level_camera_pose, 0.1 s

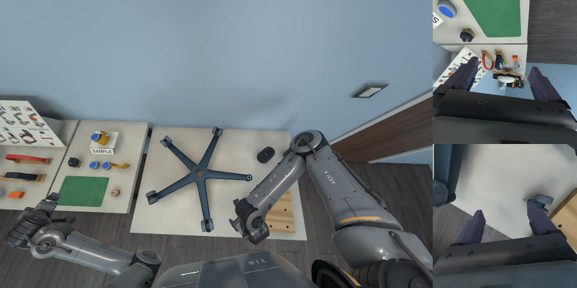R 107 770 -68, -14 98 13, 75 2 66, 78. L -701 649 -28, -65 71 26, -37 0 -93, 94. Base. Head -8 69. Camera 916, 0 93 36, 100 0 0
R527692233486598513575502566078 L325662243435571526463500407094 B500500500 E500500

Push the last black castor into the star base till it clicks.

R532696235497599510544492590078 E500499
